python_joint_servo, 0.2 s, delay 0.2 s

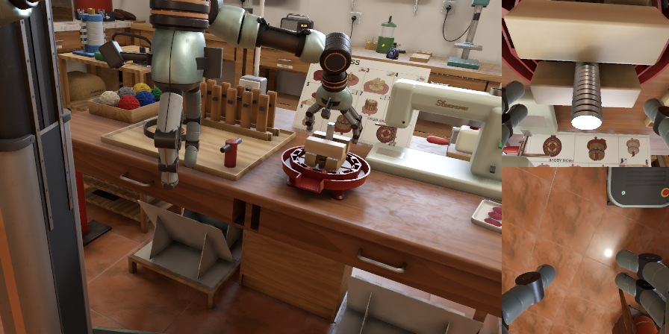R joints -30 6 138 0 -108 -89, 246 -271 278, 0 -9 -100, -5 99 -9, 54, tips 0 -36 145, 12 35 146, -12 35 146. L joints 14 0 68 -25 -73 -17, 522 332 142, 16 41 -90, -92 39 1, 108, tips 0 63 146, 12 -62 146, -12 -62 146. Torso joints 945. Base. Camera 345 -690 470, -3 91 -41, 99 6 8
right.servo_j([-0.527, 0.113, 2.412, 0.006, -1.887, -1.562])
right.gripper.move(0.054)
right.move_thumb(0.000, -0.036, 0.145)
right.move_index(0.012, 0.035, 0.146)
right.move_middle(-0.012, 0.035, 0.146)
left.servo_j([0.236, -0.002, 1.185, -0.445, -1.269, -0.298])
left.gripper.move(0.108)
left.move_thumb(0.000, 0.063, 0.146)
left.move_index(0.012, -0.062, 0.146)
left.move_middle(-0.012, -0.062, 0.146)
torso.move(0.945)
base.move(0.000, 0.000, 0.000)

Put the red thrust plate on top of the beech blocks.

right.servo_j([-0.526, 0.112, 2.412, 0.006, -1.887, -1.563])
right.gripper.move(0.055)
right.move_thumb(0.000, -0.037, 0.145)
left.servo_j([0.230, -0.003, 1.228, -0.441, -1.302, -0.314])
left.move_index(0.012, -0.062, 0.147)
left.move_middle(-0.012, -0.062, 0.147)
